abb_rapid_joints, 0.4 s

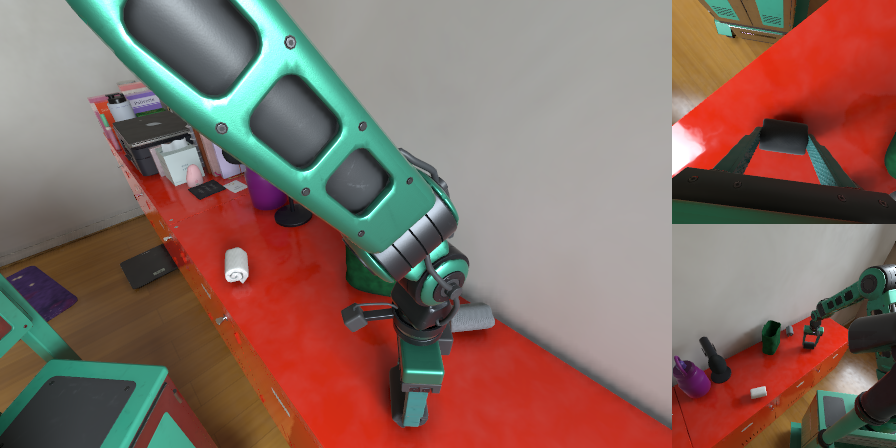R joints -31 37 -1 112 0 31 30, 734 219 706, 0 0 -100, -1 100 0, 80. Camera 672 -43 1228, -11 80 -59, 99 9 -6
MoveAbsJ [-31.0,36.5,-0.7,111.8,0.1,31.2,29.9], vmax, fine, tool0;
g_MoveTo 80.2;

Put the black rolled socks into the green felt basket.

MoveAbsJ [-31.5,34.9,-0.6,111.6,0.5,32.7,29.7], vmax, fine, tool0;
g_MoveTo 63.2;
